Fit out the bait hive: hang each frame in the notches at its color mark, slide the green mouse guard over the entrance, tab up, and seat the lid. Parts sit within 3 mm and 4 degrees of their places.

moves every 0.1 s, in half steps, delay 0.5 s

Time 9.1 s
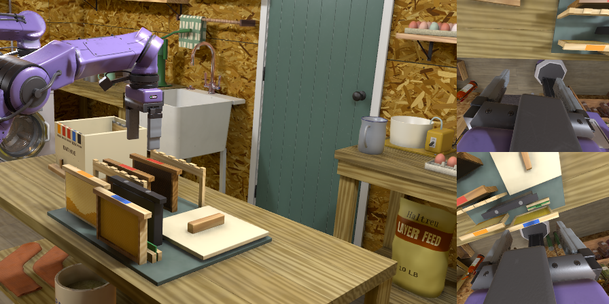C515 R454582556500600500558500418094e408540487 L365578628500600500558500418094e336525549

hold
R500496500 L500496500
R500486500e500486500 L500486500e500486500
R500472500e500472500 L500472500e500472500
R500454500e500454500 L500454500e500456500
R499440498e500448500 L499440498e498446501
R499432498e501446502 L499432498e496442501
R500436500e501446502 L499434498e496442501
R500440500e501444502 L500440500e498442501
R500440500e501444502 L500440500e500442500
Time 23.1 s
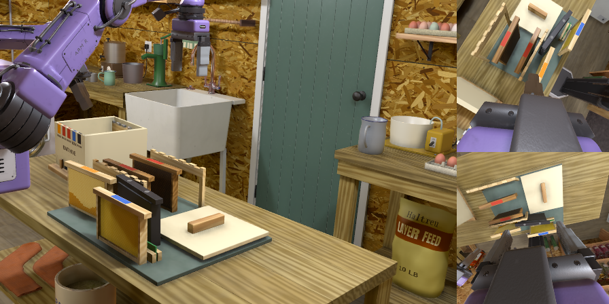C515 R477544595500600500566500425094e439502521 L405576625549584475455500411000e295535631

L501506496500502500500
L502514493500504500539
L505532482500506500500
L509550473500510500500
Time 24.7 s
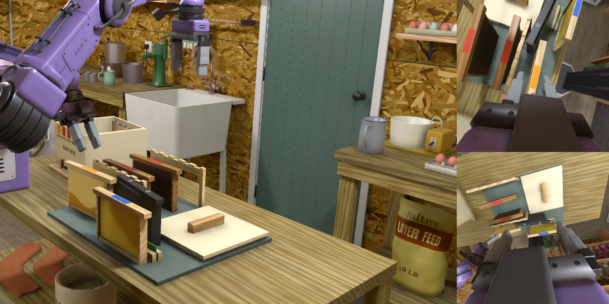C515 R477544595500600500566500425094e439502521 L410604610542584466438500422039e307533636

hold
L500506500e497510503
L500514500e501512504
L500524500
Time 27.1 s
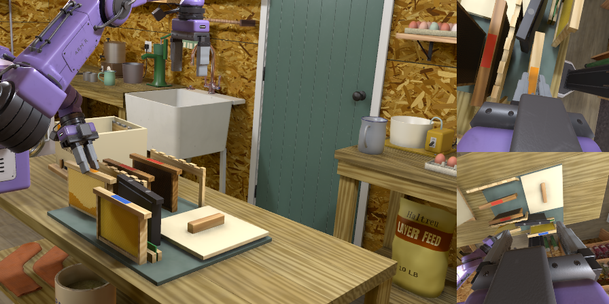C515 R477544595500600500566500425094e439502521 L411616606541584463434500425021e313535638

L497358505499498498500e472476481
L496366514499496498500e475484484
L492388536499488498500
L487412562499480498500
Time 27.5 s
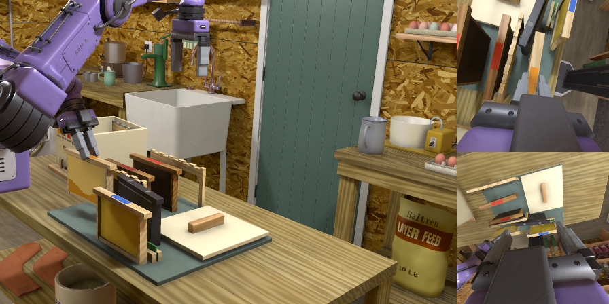C515 R477544595500600500566500425094e439502521 L411605606541584464434500425021e310532637

L481444595499468498500
L476470619500460500500
L471486637500456500500
L469494646500452500500
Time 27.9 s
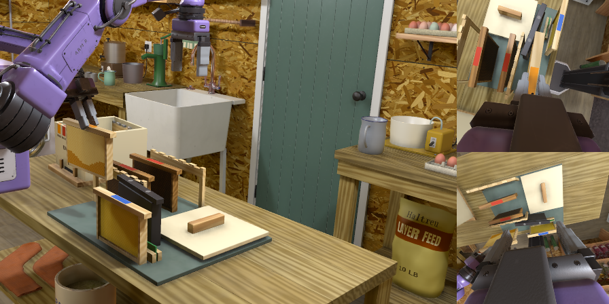C515 R477544595500600500566500425094e439502521 L411583607541584464434500424021e305528634

L468496649500452500500
L468498649500450500500
L466498651500450500500
L466498651502450499500
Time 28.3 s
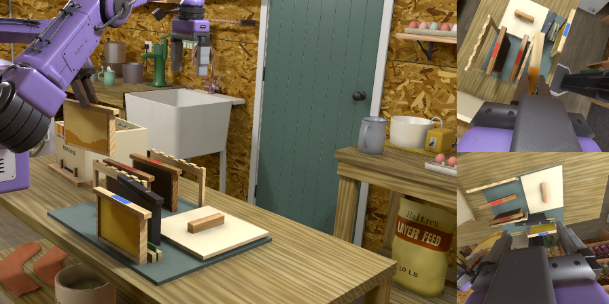C515 R477544595500600500566500425094e439502521 L409572619546584470445500416021e300529632

L464498652502450499500
L464498652502450499500
L464498652500450500500
L464498652500450500500e519490507
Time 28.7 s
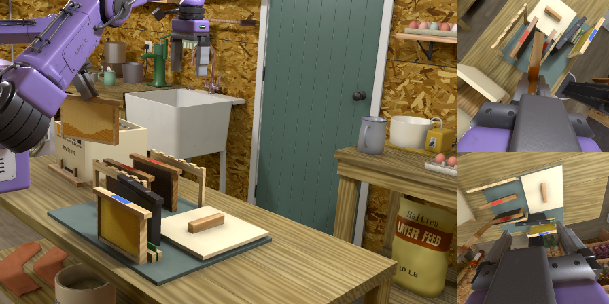C515 R477544595500600500566500425094e439502521 L404572642551584482468500405021e295534631

L462496650500450500500
L462496650500450500500
L462496650502450499500
L462496650502450499500
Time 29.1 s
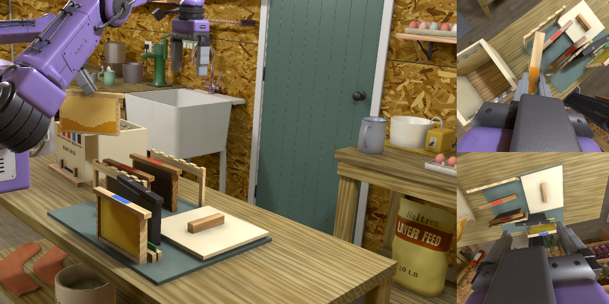C515 R477544595500600500566500425094e439502521 L399572665554584497494500400021e294536631

L462496650502450499500
L461494648502450499500
L464494637502454499500
L468494621502458499500
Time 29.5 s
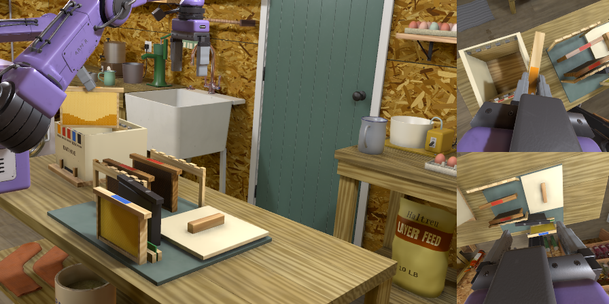C515 R477544595500600500566500425094e439502521 L393572689553584511520499402021e297534632

L476494592502468499500
L483494565502478499500
L492494536502486501500
hold
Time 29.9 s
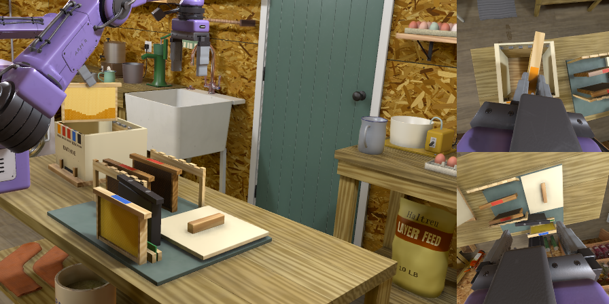C515 R477544595500600500566500425094e439502521 L387572712549584524545499411021e306529634

hold
L499494498500500500500
hold
L499496498
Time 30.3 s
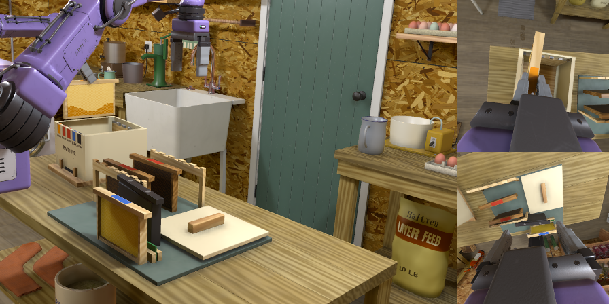C515 R477544595500600500566500425094e439502521 L383572729543584533562499421021e318528637

hold
hold
L499490498
L499484498
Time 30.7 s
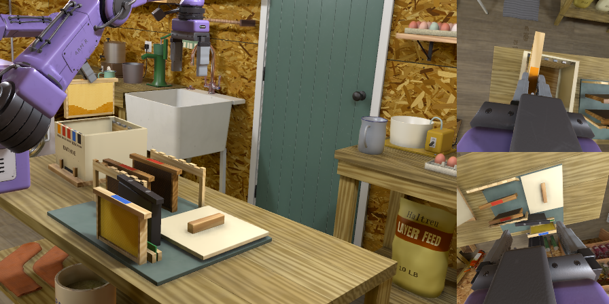C515 R477544595500600500566500425094e439502521 L383572731542584535564500423021e320529637

L499472498
L499462496
L499466496
hold
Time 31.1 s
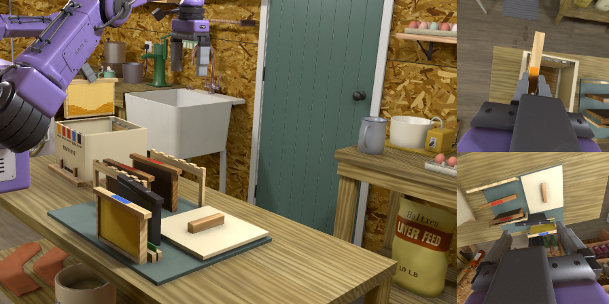C515 R477544595500600500566500425094e439502521 L383572731542584535564500423021e320529637

L499498498
L499514498
L499524498
L499526498
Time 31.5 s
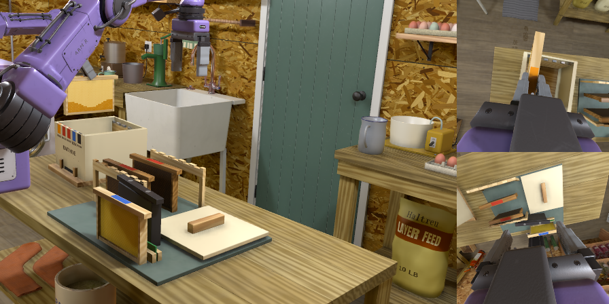C515 R477544595500600500566500425094e439502521 L383569731542584535564500423021e321528637

L499516496
hold
hold
hold
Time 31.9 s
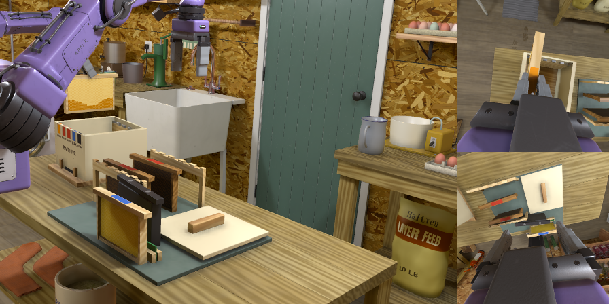C515 R477544595500600500566500425094e439502521 L383569731542584535564500423021e321527637

L499496498
hold
L499502498
L501514498
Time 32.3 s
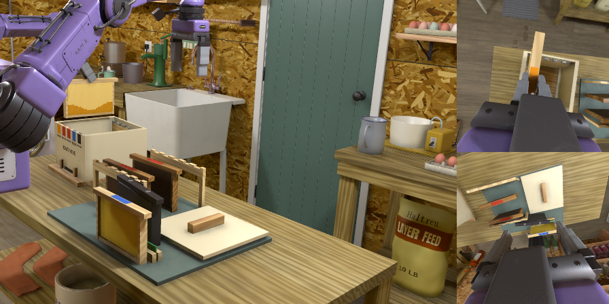C515 R477544595500600500566500425094e439502521 L382572731542584535564500423021e320528637

L501538498e491518505
L501570498
L499600498
L500622500
L499628498
L499622498500500500500
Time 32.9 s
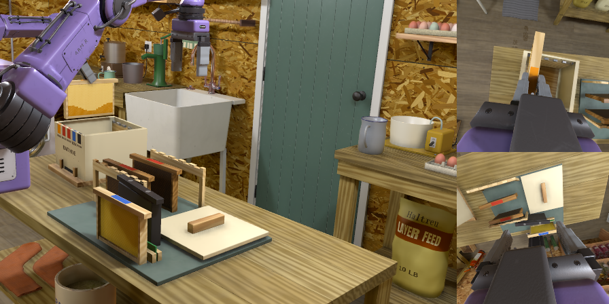C515 R477544595500600500566500425094e439502521 L383573731542584535564500423021e320529637

L499604496
L499580496
L499560496
L499544496
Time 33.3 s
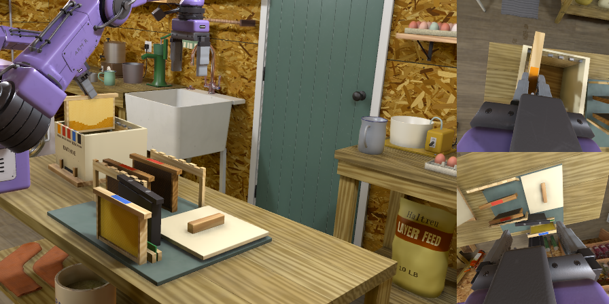C515 R477544595500600500566500425094e439502521 L383589731542584535564500423021e319533639

L499532496
L499520498
L501512498500500500510
L501504498500500500503
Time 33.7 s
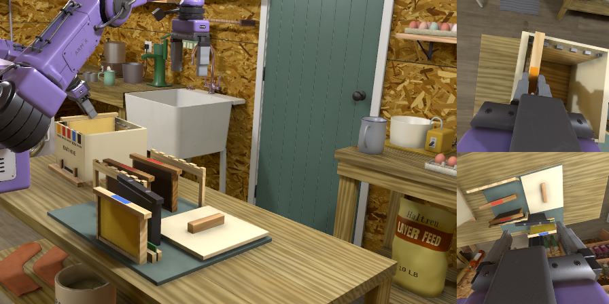C515 R477544595500600500566500425094e439502521 L383606731542584535564500423021e320540640

L499502498
L498502499500500500500
hold
hold
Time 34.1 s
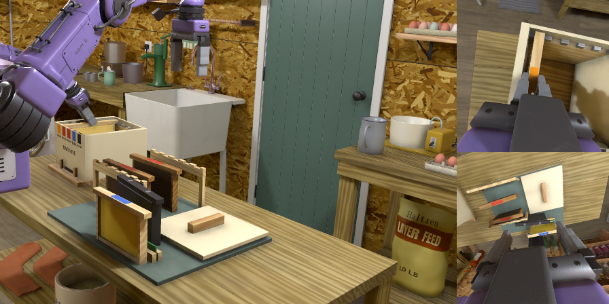C515 R477544595500600500566500425094e439502521 L383611731542584535564500423021e321542641

hold
hold
hold
L500500500
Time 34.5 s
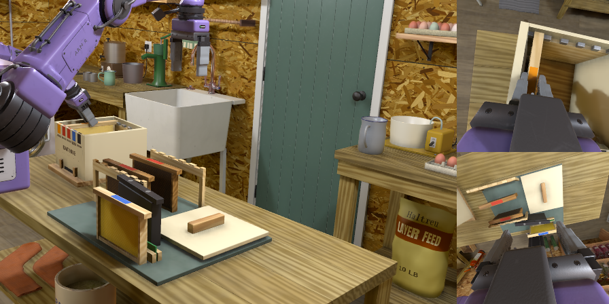C515 R477544595500600500566500425094e439502521 L383612731542584535564500423024e321543641

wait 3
L500486500
L501472498
L506452492500504500500
L515440479500508500515
L533438455500518500500e470474490
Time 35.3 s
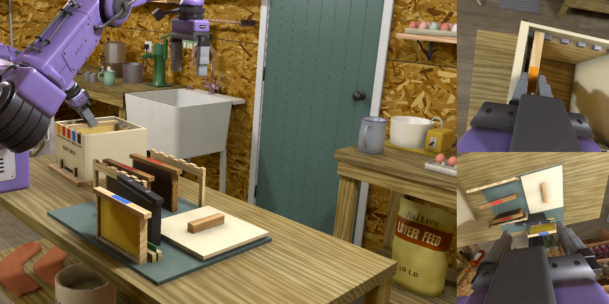C515 R477544595500600500566500425094e439502521 L383612731542584535564500423024e321543641

L551446431500528500500
L569464407500538500500
L581480391500546500500
L589492381500550500500
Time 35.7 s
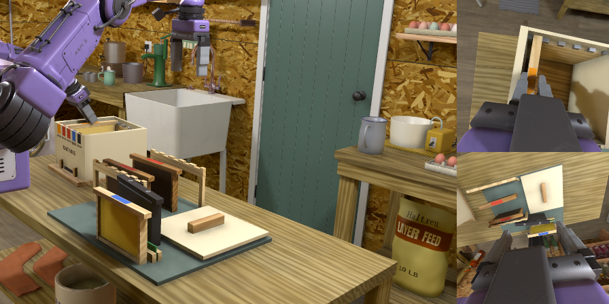C515 R477544595500600500566500425094e439502521 L383608731543583535563500422024e321541641

L591496376500552500500
L593496374500554500500
L592498372500554500500
L592498372500554500500e522500504
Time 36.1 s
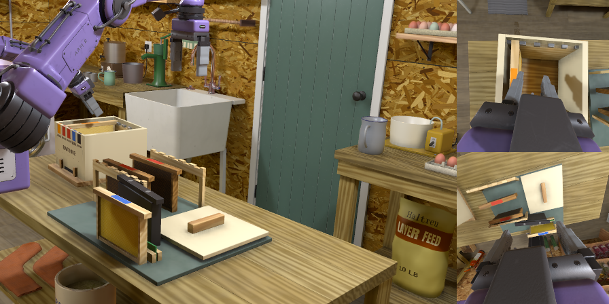C515 R477544595500600500566500425094e439502521 L391600720547583528551500414039e316537639

L590498372498554501500
L591502374498554501500
L589504375498554501500
L589514375500554500500
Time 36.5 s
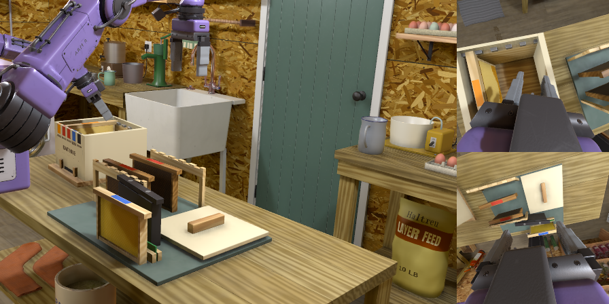C515 R477544595500600500566500425094e439502521 L405599701553583514525501403039e315535638

L589518375500552500500
L588528373500552500500
L588532373500552500500e575518501
L586536373500554500500
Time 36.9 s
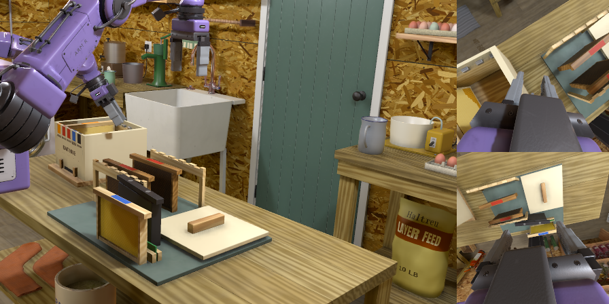C515 R477544595500600500566500425094e439502521 L420599681555584498496500400039e319534639

L585538376500552500500
L579536384498550499500
L570532395498544499500
L554524420499534498500
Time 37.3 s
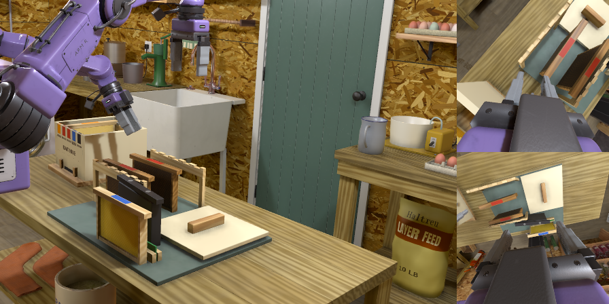C515 R477544595500600500566500425094e439502521 L434602662551584483468501405039e329534639

L538516443500524500500
L522508469
L510504485500506500500
hold
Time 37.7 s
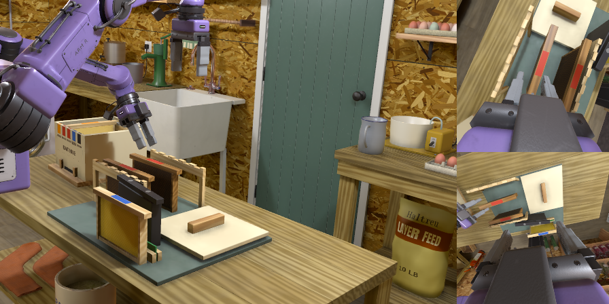C515 R477544595500600500566500425094e439502521 L447608643544584469443500418039e343538639

hold
hold
L500506500
L500514500
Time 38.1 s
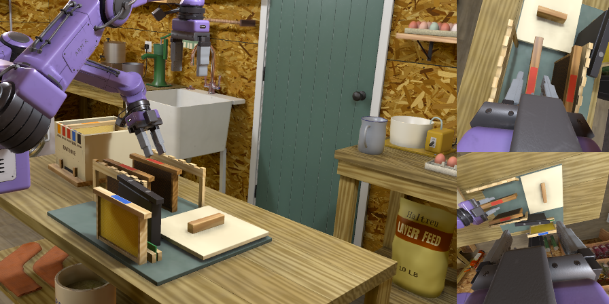C515 R477544595500600500566500425094e439502521 L453611634540584463432500426039e352540637

L498524501
L498532501
L500530500
L500524500
hold
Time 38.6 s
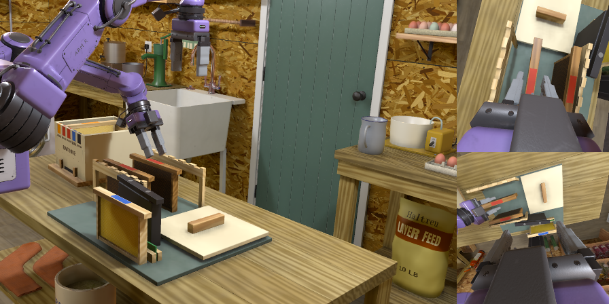C515 R477544595500600500566500425094e439502521 L453611633540584463432500427039e353540637

hold
hold
L500500500500500500461
hold
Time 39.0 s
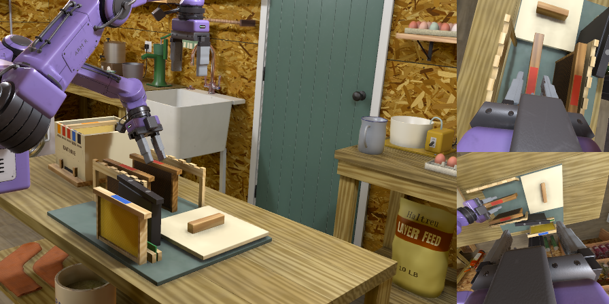C515 R477544595500600500566500425094e439502521 L453615633540584463432500427039e353542637

hold
hold
hold
hold
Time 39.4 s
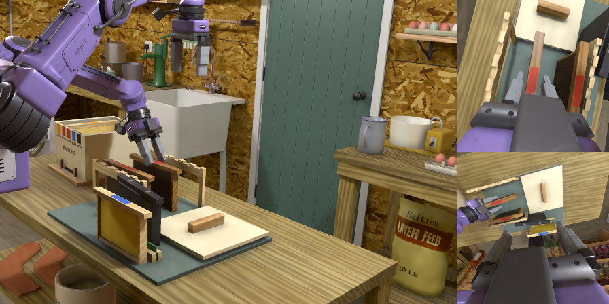C515 R477544595500600500566500425094e439502521 L453617633540584463432500427039e353543637

L499494498
L499482498
L500458500
L498432501
L495404510500496500500e475462501
L485388519500490500500
L470386542500480500500
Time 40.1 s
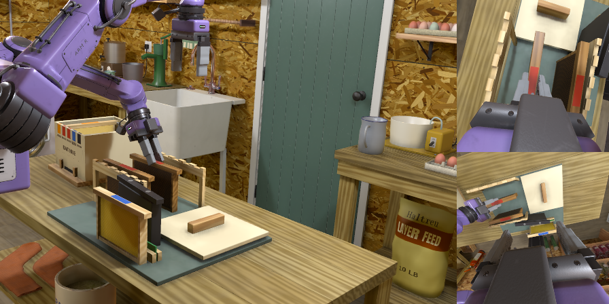C515 R477544595500600500566500425094e439502521 L453617633540584463432500427020e354543637

L456392563500470500500
L441406585500462500500
L431414599500454500500
L425418607500452500500
